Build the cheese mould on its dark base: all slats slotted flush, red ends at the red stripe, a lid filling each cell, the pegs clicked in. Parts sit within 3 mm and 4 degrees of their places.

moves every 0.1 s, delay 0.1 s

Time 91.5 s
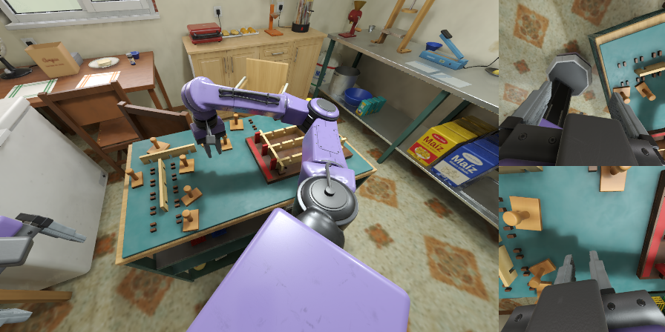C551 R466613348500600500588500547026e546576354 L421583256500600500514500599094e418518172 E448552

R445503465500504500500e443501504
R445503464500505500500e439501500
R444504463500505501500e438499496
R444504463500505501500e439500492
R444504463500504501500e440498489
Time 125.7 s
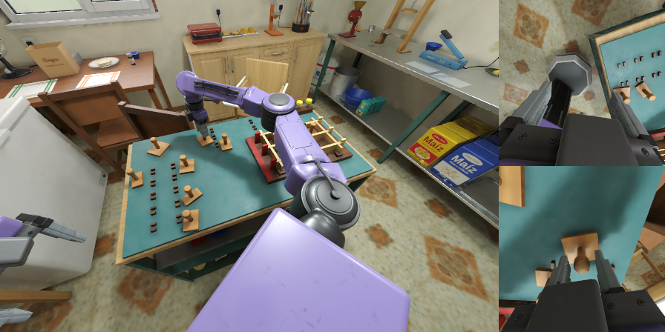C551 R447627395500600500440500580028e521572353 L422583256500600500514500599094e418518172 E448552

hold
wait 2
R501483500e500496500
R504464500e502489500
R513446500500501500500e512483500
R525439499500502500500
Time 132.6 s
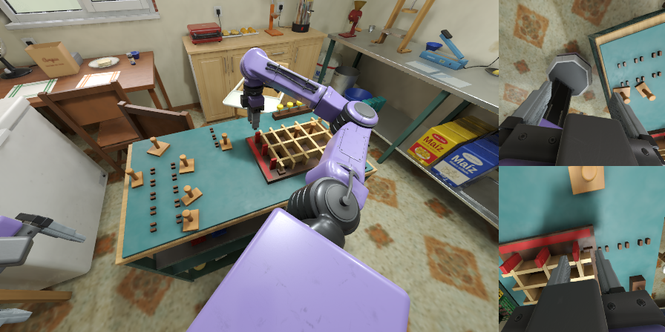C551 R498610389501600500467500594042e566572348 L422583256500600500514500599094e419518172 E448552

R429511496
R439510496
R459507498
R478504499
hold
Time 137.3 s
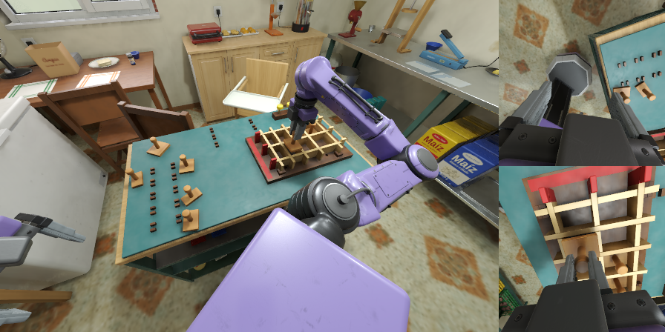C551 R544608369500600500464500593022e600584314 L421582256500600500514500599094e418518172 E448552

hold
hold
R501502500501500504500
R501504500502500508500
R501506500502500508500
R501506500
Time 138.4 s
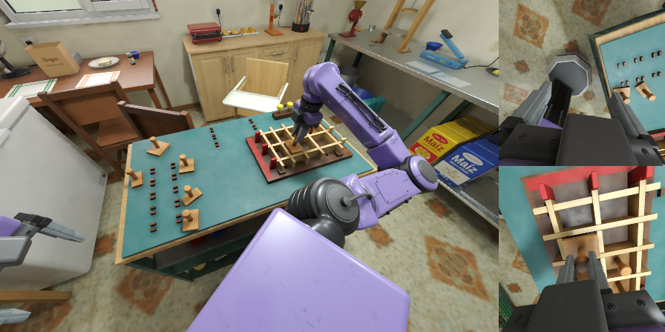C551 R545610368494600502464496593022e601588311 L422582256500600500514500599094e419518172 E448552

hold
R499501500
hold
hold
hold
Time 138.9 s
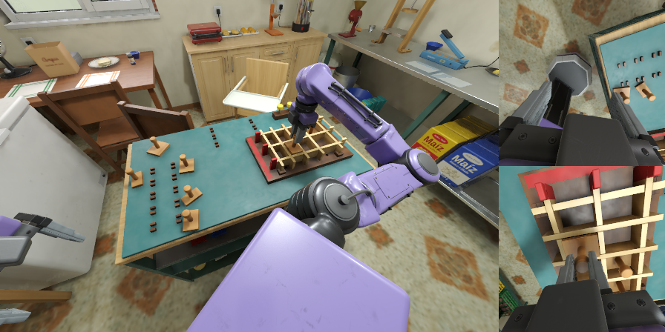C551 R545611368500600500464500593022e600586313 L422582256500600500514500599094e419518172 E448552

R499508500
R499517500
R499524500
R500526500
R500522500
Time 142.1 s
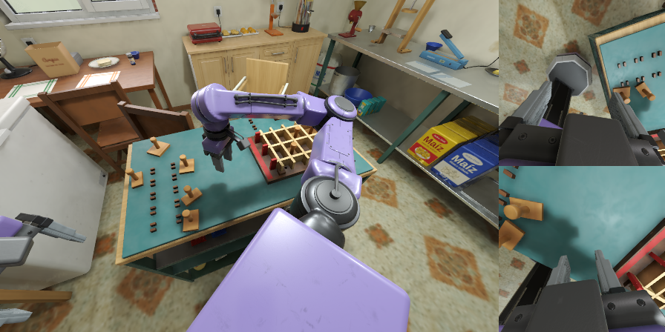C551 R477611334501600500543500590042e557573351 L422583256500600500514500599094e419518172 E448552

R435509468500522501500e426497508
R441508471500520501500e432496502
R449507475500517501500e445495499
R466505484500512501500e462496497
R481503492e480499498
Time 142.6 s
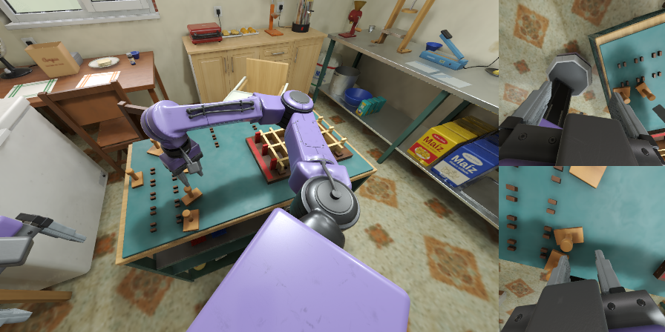C551 R454614322501600500567500575042e530571354 L422583256500600500514500599094e419518172 E448552

hold
hold
hold
hold
R499509500
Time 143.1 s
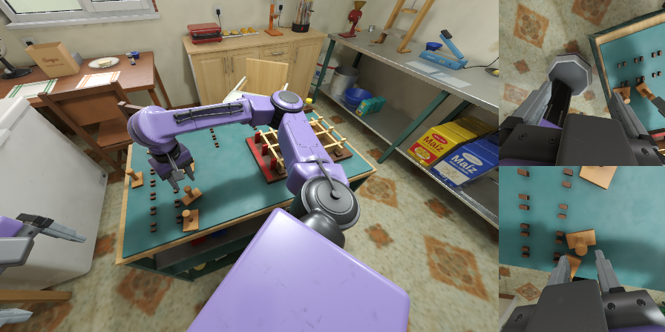C551 R449615320500600500571500571042e525571354 L422583256500600500514500599094e418518172 E448552

R499519500
R500530500
R500534500e500518501
R500530500e501517500
R500522500e501513500
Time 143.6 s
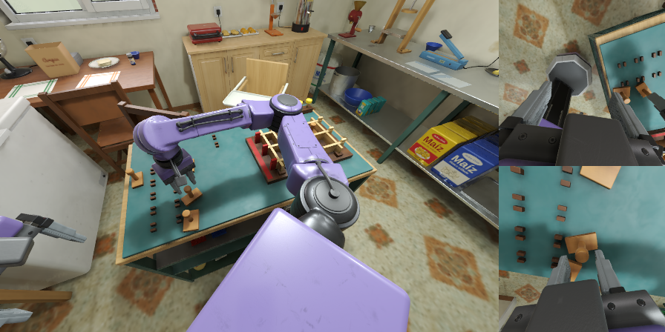C551 R449622320500600500571500571042e525574354 L422583256500600500514500599094e418518172 E448552

Re501508500
hold
hold
R500501500501500500460
R500501500501500500460
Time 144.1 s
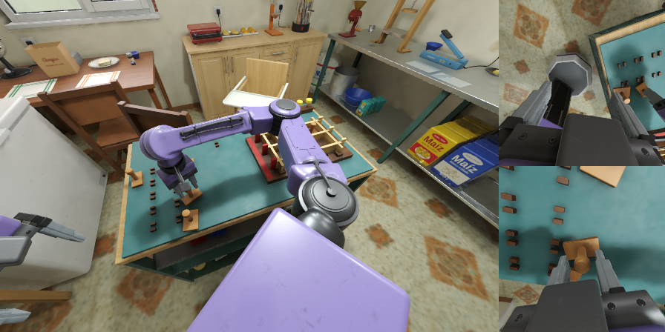C551 R449627320500600500571500571042e525577354 L422582256500600500514500599094e419518172 E448552

R500501500500500500460
R500501500500500500500
hold
hold
R502481500500499500500
R505463502500498500500
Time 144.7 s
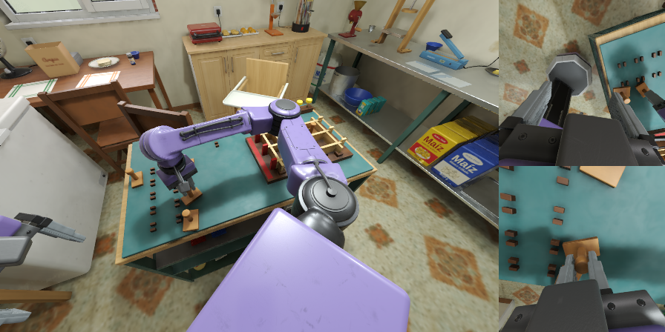C551 R449626320500600500571500571022e525577354 L422582256500600500514500599094e419518172 E448552

R517447508500493500500e516476501
R530443515500488500500e530478501
R545449522500482500500e547484500
R555457528500478500500e558489497
R562466532500476499500e566497494
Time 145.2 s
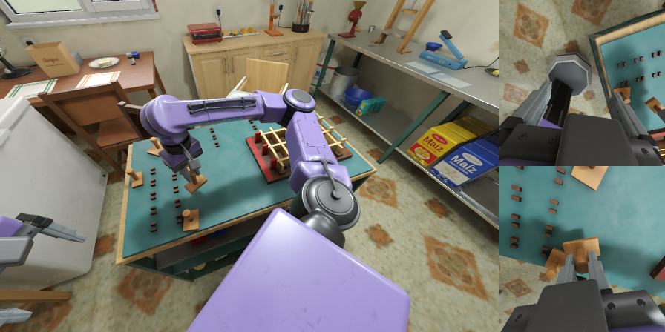C551 R460607326499600500559500581022e538570355 L422583256500600500514500599094e419518172 E448552

R565473533500474499500
R567480533500473499500
R567485533500473499500
R567489534500473499500
R567492534500473499500
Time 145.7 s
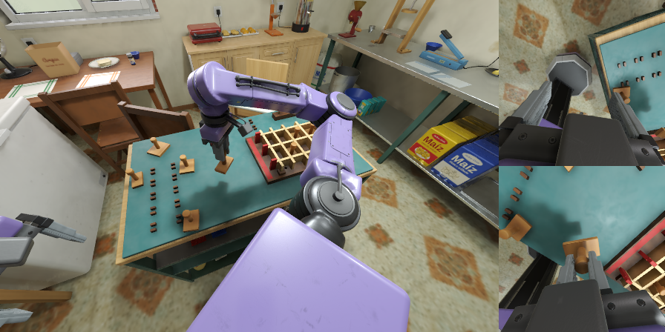C551 R482600338499600500531500595022e559571351 L422583256500600500514500599094e418518172 E448552

R567495534500473499500
R568498534501473499500
R568502534501473499500
R568506534501473499500
R567511533500474499500
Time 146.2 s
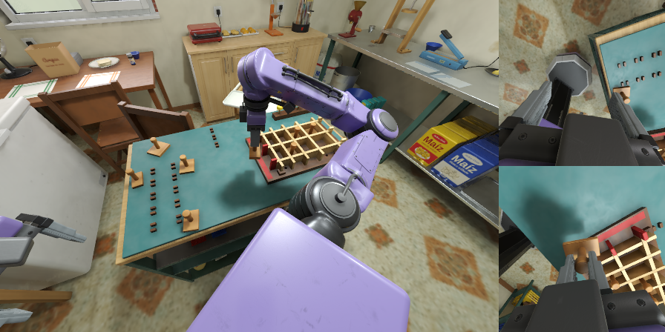C551 R510598352499600500492500600022e586576334 L422583256500600500514500599094e418518172 E448552

R565517532500474499500e532519460
R555525527500478499500e526520464
R543530521500483499500e518520471
R527525513500489499500e511515481
R514516507
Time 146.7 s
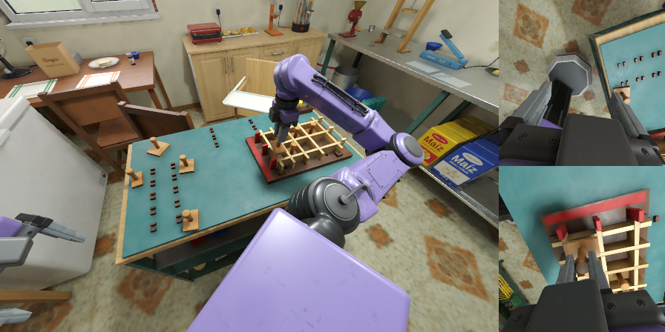C551 R529607362499600500466500594022e595584321 L421583256500600500514500599094e418518172 E448552

hold
hold
hold
R501500500
R501500500500500501500
R502502501501500505500
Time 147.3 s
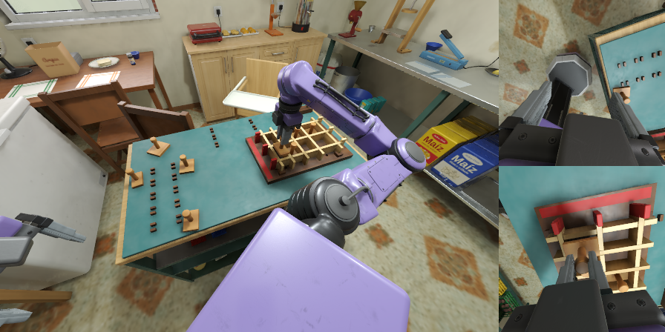C551 R531609363500600500464500593022e596585320 L422583256500600500514500599094e418518172 E448552

R502504501502500509500
R501506501502500509500
R501506500
R502504499
R504503498
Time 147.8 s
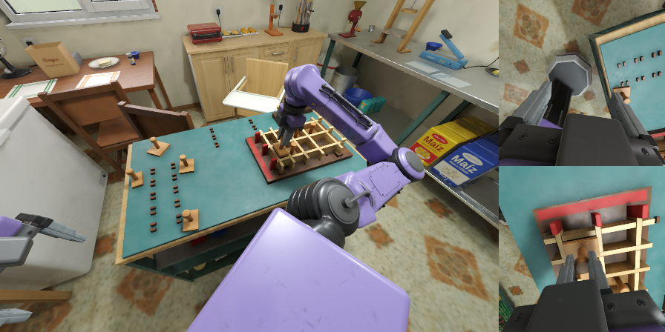C551 R531610364491600501464496593022e597590317 L421583256500600500514500599094e418518172 E448552

R501503499499500495500
R498504499498500491500
R496504500498500490500
hold
hold
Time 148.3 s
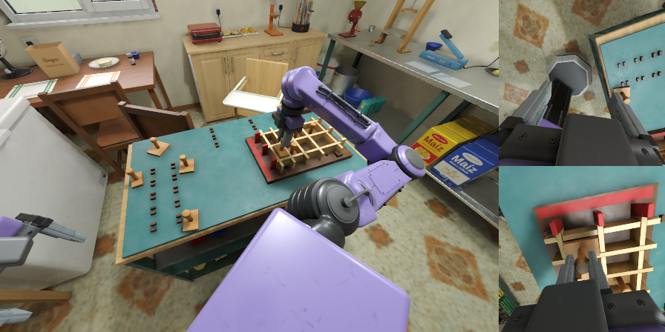C551 R532612363498600500464499593022e597588318 L422583256500600500514500599094e418518172 E448552

hold
hold
hold
R499508500
R499517501
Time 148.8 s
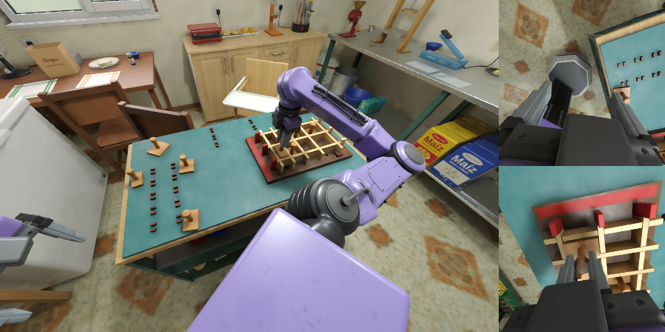C551 R531612363500600500464500593022e596586319 L422583256500600500514500599094e418518172 E448552

R499524501
R500526500
R500522500
R500516500501500500514
hold
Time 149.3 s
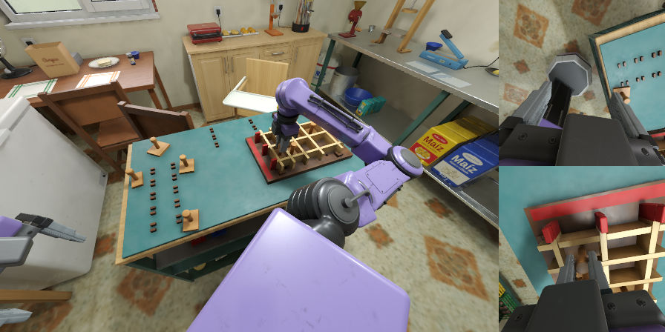C551 R531620363500600500464500593022e597591318 L422583256500600500514500599094e418518172 E448552

R500505500
R500502499
hold
hold
hold
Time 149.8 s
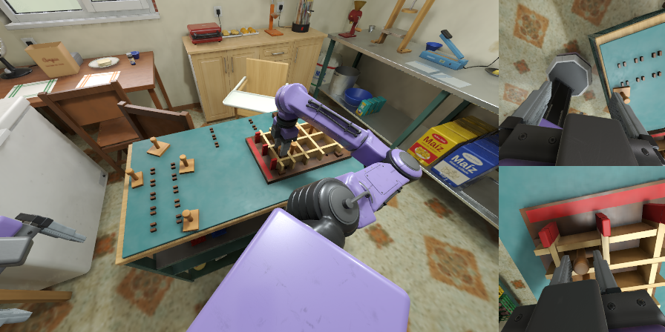C551 R531622363500600501464500593036e597591317 L422583256500600500514500599094e418518172 E448552

R498483500
R495468500500500500506
R481461499500501500500
R465464497500502500500
R447474496
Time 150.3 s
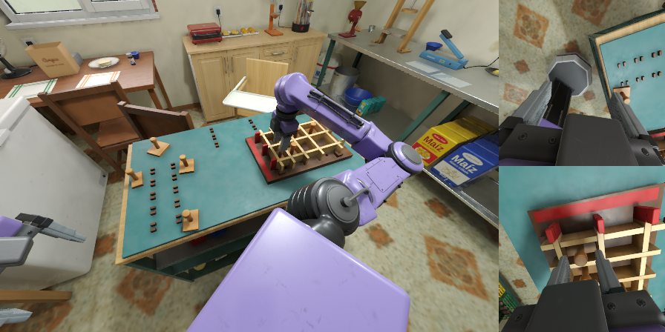C551 R528614363500600501464499593042e596587320 L421583256500600500514500599094e418518172 E448552

R436483495499503500500
R430491494499503500500
R427495494500503501500
R426499494500503501500
R426501494500504501500
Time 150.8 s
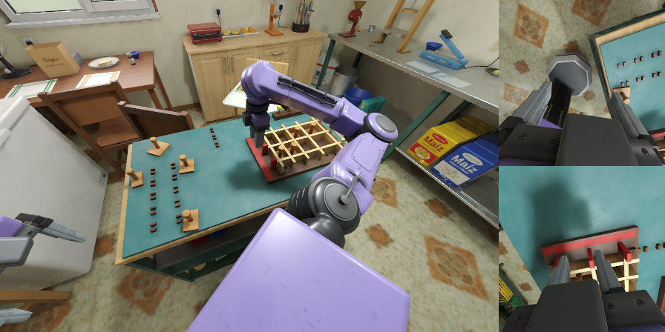C551 R504608361501600500468500595042e583578337 L422583256500600500514500599094e419518172 E448552

R426503494
R426504494501504501500
R426506494501503501500
R426507494501504501500
R426508494
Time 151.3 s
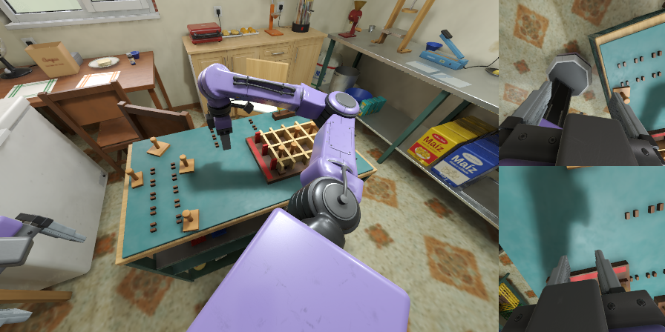C551 R473609358501600500473500596042e555569352 L422583256500600500514500599094e419518172 E448552

R426509495500503501500
R427509495500503501500
R428509495501504501500
R435509495e439497497
R444508496501503501500e446502495
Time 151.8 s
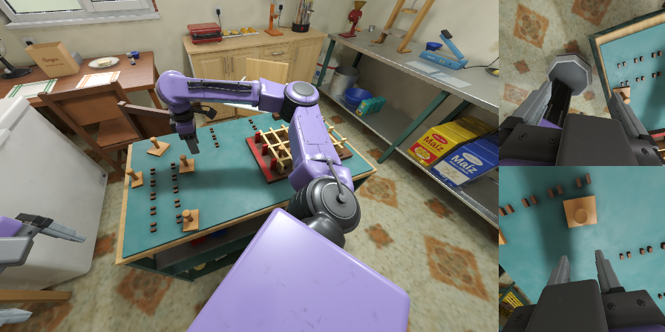C551 R448612356501600500476501597042e534565354 L422583256500600500514500599094e419518172 E448552

R462506498e464502495
Re480502497
hold
hold
hold
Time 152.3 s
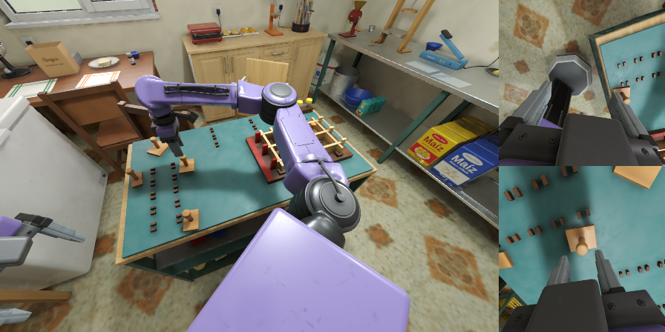C551 R436614355500600500478500598042e519565352 L422583256500600500514500599094e419518172 E448552

hold
R500509500
R500519500
R500530500
R500535500
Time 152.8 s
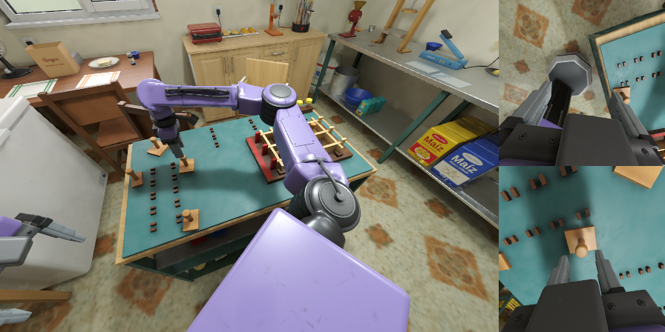C551 R436619355500600500478500598042e520567353 L422583256500600500514500599094e419518172 E448552

R500530500
R500522500
hold
R500506500e500505500
R500502500e500505500 Le500499500
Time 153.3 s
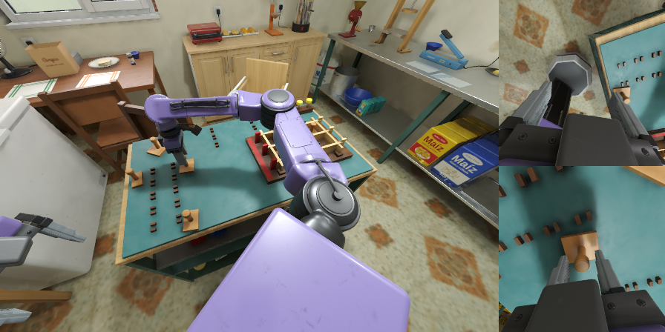C551 R436627355500600500478500598042e520570353 L422583256500600500514500599094e419518172 E448552

R500501500500500500460
R500500500500500500460
R500501500500500500460
hold
hold
hold
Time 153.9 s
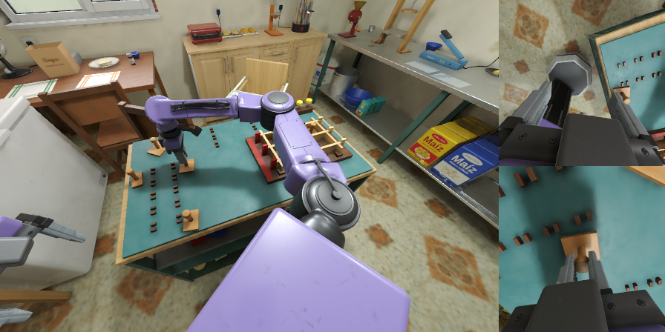C551 R436627355500600501478499598022e520571353 L422583256500600500514500599094e419518173 E448552

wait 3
R501482500
R503463500
R514446502
R528442503500499500500e525478501
R544447506e541483502
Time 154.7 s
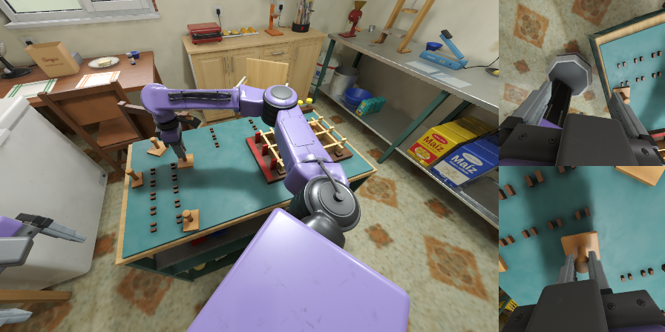C551 R439615356500600500478500598022e523565353 L422583256500600500514500599094e419518172 E448552

R556454508500498500500e550490502
R565463510500497499500
R570469510
R573475510500497499500
R575479510
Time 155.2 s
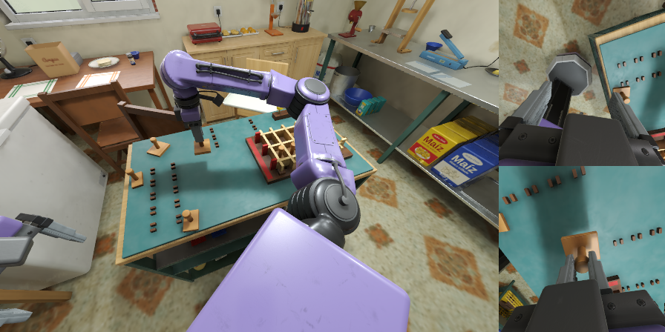C551 R459601359499600501476499597022e539563353 L422583256500600500514500599094e419518172 E448552

R576483510499497499500
R577485510499497499500
R577488510499497499500
R577490510500497499500
R577493510500497499500
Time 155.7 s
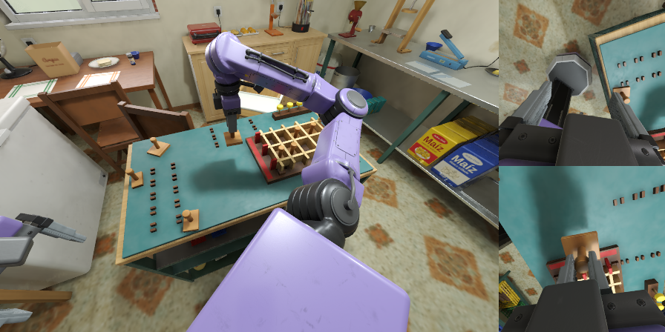C551 R488594363499600500472500596022e564567348 L422583256500600500514500599094e418518172 E448552

R577495510500497499500
R577498510
R577500511500497499500
R577502511
R578504511500497499500
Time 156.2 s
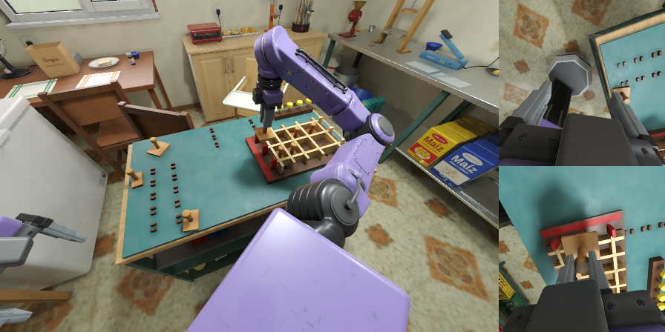C551 R517593368499600500468500595022e582578337 L422583256500600500514500599094e418518172 E448552

R578507511e539501452
R577512510500497499500e535503451
R575519510e530507452
R570527509500498499500e523512457
R556534507500498499500e516518465
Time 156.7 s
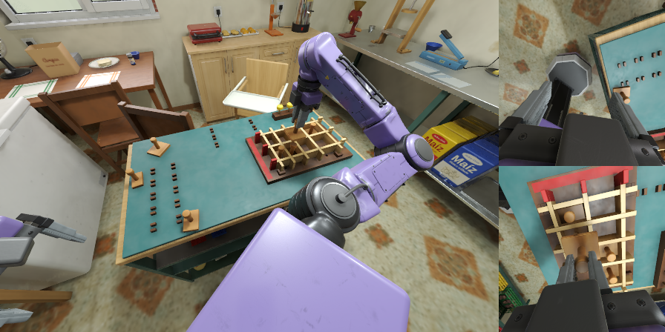C551 R546597372499600500465500594022e597580320 L422583256500600500514500599094e418518172 E448552

R540538505e511519472
R523530503e507514481
hold
hold
hold
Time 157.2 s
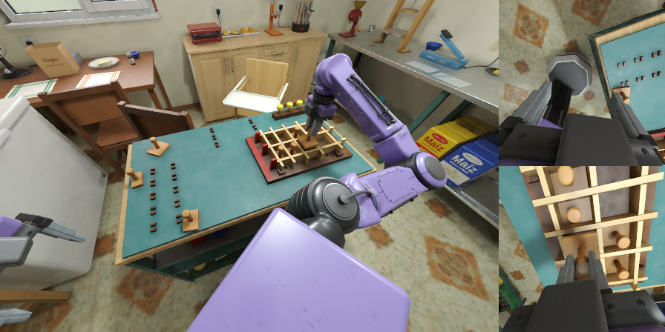C551 R559608374500600500464500593022e602586309 L422583256500600500514500599094e419518172 E448552

hold
hold
R500502500502500504500
R501504500503499507500e502510490
R501505500503499507500
R502505500
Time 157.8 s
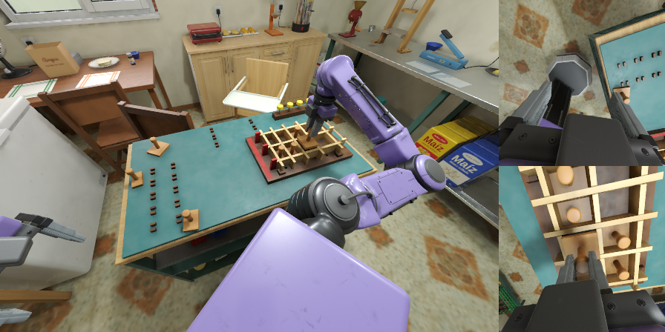C551 R559609374497600501464498593022e602587308 L422583256500600500514500599094e419518172 E448552

R503504499
R503503499
R501503499499500497500
R499504500497500493500
hold
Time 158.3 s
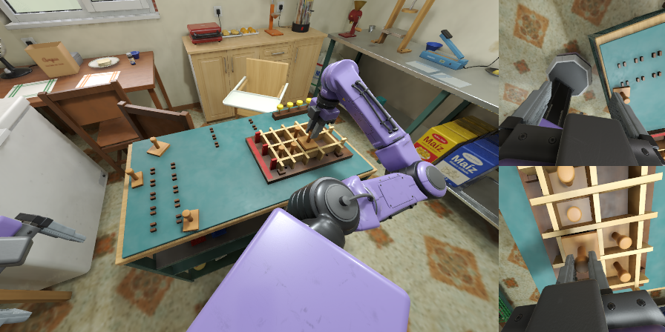C551 R560611374495600502463496593022e602588307 L422583256500600500514500599094e419518172 E448552

Re501489503
R499501500
hold
hold
hold
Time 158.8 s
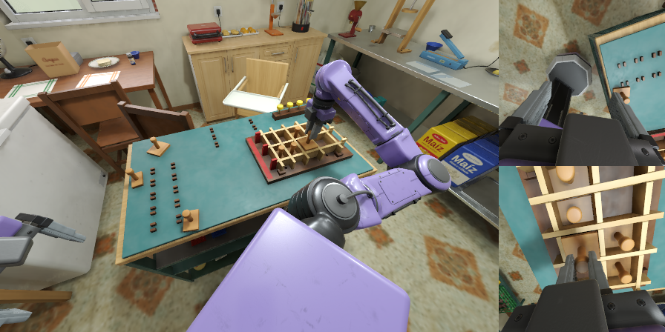C551 R560612374500600500463500593022e602586308 L422583256500600500514500599094e418518172 E448552

R499508500
R499517500
R499524500
R499526500
R499522500
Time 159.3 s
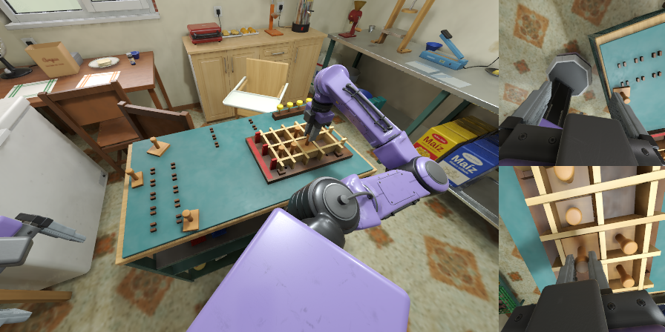C551 R560616374500600500463500593022e602589307 L422583256500600500514500599094e419518172 E448552

R500516500500500500514
R500510500
hold
hold
hold
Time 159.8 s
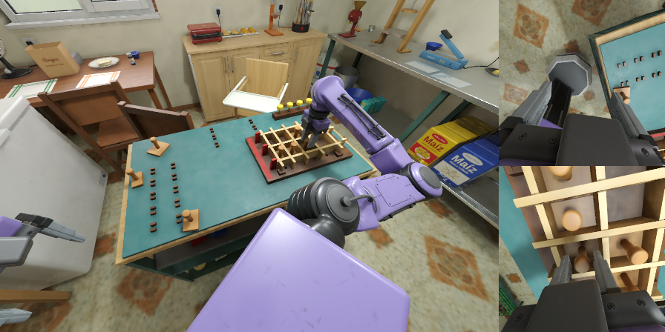C551 R559622374500600500463500593036e602592306 L422583256500600500514500599094e419518172 E448552

hold
R499483499
R497468498
R487459492500502500500
R475461485500503500500
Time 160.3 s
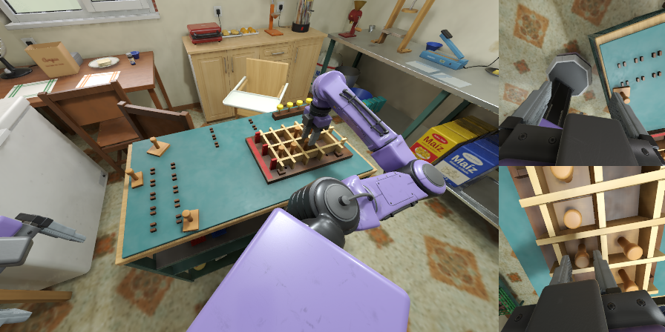C551 R559615374500600500464500593036e602587307 L422583256500600500514500599094e418518172 E448552

R459472477500504500500e499477510
R449483471500505500500
R442495466500506500500
R440503464500507500500
R439509464499507500500
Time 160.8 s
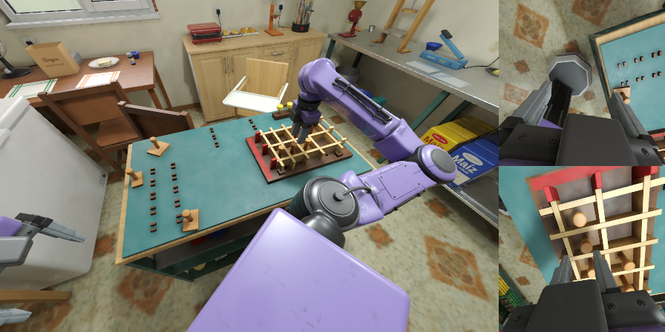C551 R540608363500600501470499595036e602579311 L422583256500600500514500599094e419518172 E448552

R441512465499507500500
R446513468499506501500
R454513473500505501500
R469509481
hold
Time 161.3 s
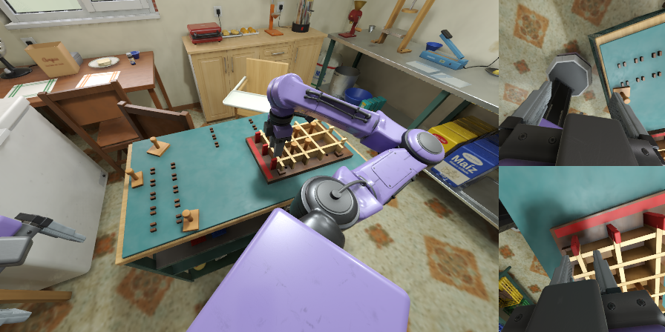C551 R521612351500600501477499597036e597576320 L422583256500600500514500599094e419518172 E448552

R493502496
hold
hold
hold
B500500505
B500500519
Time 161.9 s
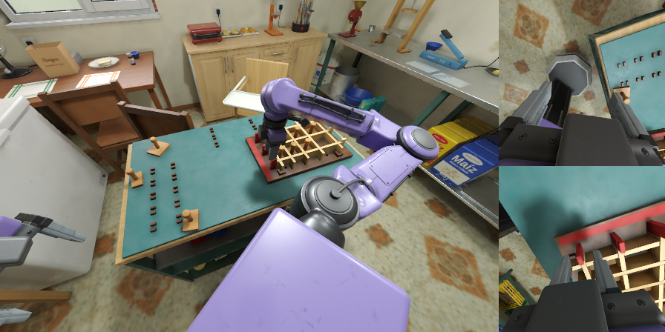C551 R519613350500600500478499597036e596576321 L422583256500600500514500599094e419518172 E448552

B500500539
R498500499 L499500499 B500500553
B500500555
L499500498 B500500546
B500500528
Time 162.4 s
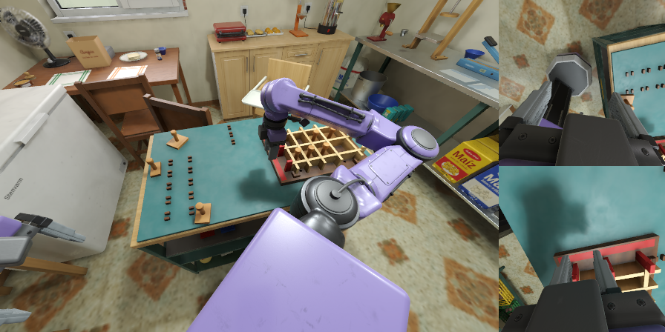C551 R519613350500600501478499597036e595576323 L422583256500600500514500599094e420518171 E448552

hold
R502500501 L501500502
L501500502
L500500501
hold
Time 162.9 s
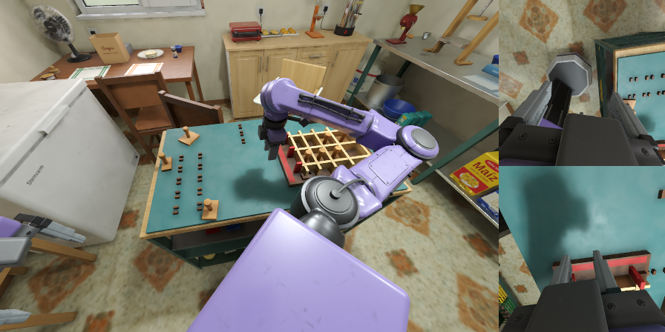C551 R519613350500600500478499597036e596576321 L421583256500600500514500599094e418518172 E448552

hold
R485500493500501500506
R469501487500503500500
R452501479500504500500
R443501474500506500500
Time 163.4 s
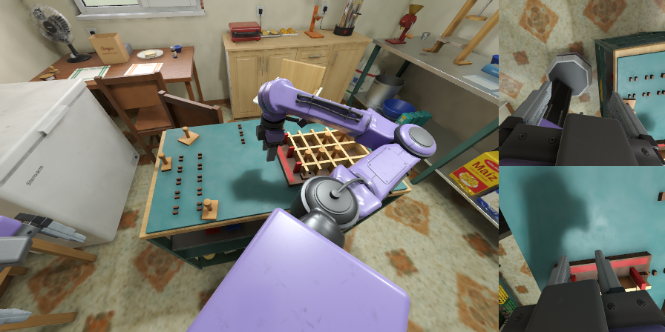C551 R516613349500600501479499598042e594575324 L421582256500600500514500599094e418518172 E448552

R440501469500506500500
R441501465500506501500
R443501461500506501500
R446501457500506501500
R448501453500507501500
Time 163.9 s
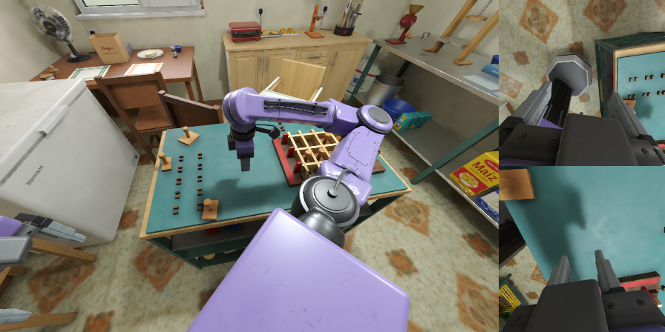C551 R492614336500600501487499599042e572574345 L422583256500600500514500599094e419518172 E448552

R451501450500507501500
R454501448499506500500
R457501448499506500500e429498519
R463501452500505500500e434498513
R469501458500505501500
